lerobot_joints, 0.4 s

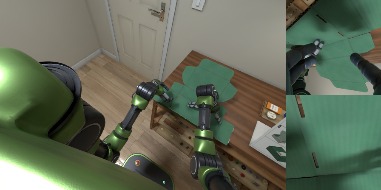R joints -21 23 81 -41 -113 -76, 584 -105 796, 11 0 -99, 8 100 1, 126, tips 0 -104 126, 12 104 127, -12 102 128. L joints -3 -8 129 -5 -64 -119, 532 137 904, 47 -52 -72, 75 66 1, 56, tips 0 37 146, 12 -36 147, -12 -36 147. Torso joints 558. Base. Head 33 57. Camera 86 39 1551, 46 29 -84, 54 -84 0
{"right_j1.pos": -20.8, "right_j2.pos": 22.9, "right_j3.pos": 81.4, "right_j4.pos": -41.3, "right_j5.pos": -112.8, "right_j6.pos": -76.0, "right_grip.pos": 100, "right_thumb_x.pos": 0.0, "right_thumb_y.pos": -103.8, "right_thumb_z.pos": 125.9, "right_index_x.pos": 11.5, "right_index_y.pos": 103.7, "right_index_z.pos": 127.4, "right_middle_x.pos": -11.5, "right_middle_y.pos": 102.3, "right_middle_z.pos": 128.5, "left_j1.pos": -3.3, "left_j2.pos": -8.4, "left_j3.pos": 128.8, "left_j4.pos": -5.1, "left_j5.pos": -63.8, "left_j6.pos": -118.8, "left_grip.pos": 44, "left_thumb_x.pos": 0.0, "left_thumb_y.pos": 37.2, "left_thumb_z.pos": 146.1, "left_index_x.pos": 11.5, "left_index_y.pos": -36.2, "left_index_z.pos": 146.8, "left_middle_x.pos": -11.5, "left_middle_y.pos": -35.8, "left_middle_z.pos": 146.6, "t1.pos": 557.8, "forward.pos": 0.0, "left.pos": 0.0, "turn_left.pos": 0.0, "pan.pos": 32.6, "tilt.pos": 57.1}

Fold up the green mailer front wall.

{"right_j1.pos": -21.0, "right_j2.pos": 22.3, "right_j3.pos": 79.1, "right_j4.pos": -41.2, "right_j5.pos": -110.9, "right_j6.pos": -74.6, "right_grip.pos": 100, "right_thumb_x.pos": 0.0, "right_thumb_y.pos": -94.8, "right_thumb_z.pos": 131.9, "right_index_x.pos": 11.5, "right_index_y.pos": 86.7, "right_index_z.pos": 137.3, "right_middle_x.pos": -11.5, "right_middle_y.pos": 101.8, "right_middle_z.pos": 128.5, "left_j1.pos": 6.4, "left_j2.pos": 7.4, "left_j3.pos": 107.1, "left_j4.pos": 16.2, "left_j5.pos": -62.4, "left_j6.pos": -145.4, "left_grip.pos": 45, "left_thumb_x.pos": 0.0, "left_thumb_y.pos": 36.9, "left_thumb_z.pos": 146.0, "left_index_x.pos": 11.5, "left_index_y.pos": -35.9, "left_index_z.pos": 146.8, "left_middle_x.pos": -11.5, "left_middle_y.pos": -36.1, "left_middle_z.pos": 146.6, "t1.pos": 556.3, "forward.pos": -0.1, "left.pos": 0.0, "turn_left.pos": 0.0, "pan.pos": 32.6, "tilt.pos": 57.1}
